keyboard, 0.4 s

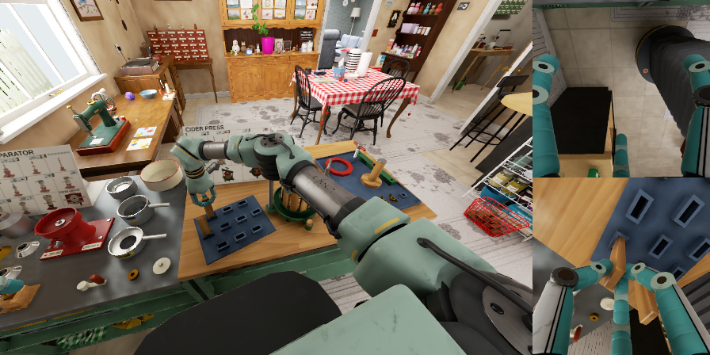R -231 543 438, 0 100 1, 48 0 -88, 7, tips 0 -19 148, 6 4 147, -7 4 147. L -449 306 27, 0 100 0, 74 0 67, 142, tips 0 82 147, 71 -41 147, -71 -41 147. Base. Head -22 43. Camera 669, 0 69 73, 100 0 0

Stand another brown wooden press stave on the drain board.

R> d9 r43 w4 q2 x7
